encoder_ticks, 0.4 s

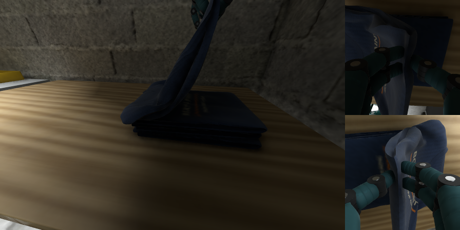R joints 125 12 -62 68 106 -94 -40, 388 202 270, -13 18 -98, -57 79 22, 4, tips 0 -17 144, 12 5 146, -12 5 147. L joints 112 70 -70 72 -80 105 -25, 568 321 274, -1 1 -100, 58 -82 -1, 4, tips 0 16 145, 12 -5 146, -12 -4 146. Torso joints 434. Base. Head 45 28. Camera 168 65 199, 62 62 -47, 71 -71 0
3466,2185,1340,2816,3256,978,1597,4,0,-17,144,12,5,146,-12,5,147,3320,2839,1250,2870,1139,3246,1761,4,0,16,145,12,-5,146,-12,-4,146,434,0,0,2048,2560,2367

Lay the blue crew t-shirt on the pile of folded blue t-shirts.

3442,2210,1320,2846,3249,989,1588,0,0,4,135,12,-12,137,-12,-13,137,3309,2803,1242,2850,1127,3229,1770,0,0,-8,134,12,13,137,-12,13,137,435,0,0,2048,2559,2367
